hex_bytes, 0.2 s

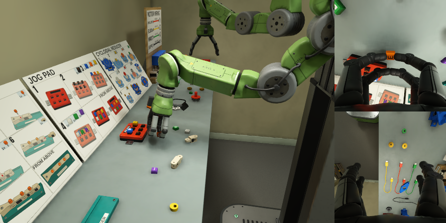R 204 239 1385, 0 100 0, -100 0 8, 126, tips 18 -74 147, 18 74 147, -18 74 147, -18 -74 147. L -49 412 754, -25 97 -4, 17 0 -99, 12, tips 19 14 131, 18 -14 131, -18 -5 130, -18 5 130. Base. Camera 445, 0 40 92, 100 1 0

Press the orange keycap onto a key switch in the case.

80080080080080080000080080080080080080080080080080080080071678D71F7397FB50DFFF800800800800800800800800800800800800800800800
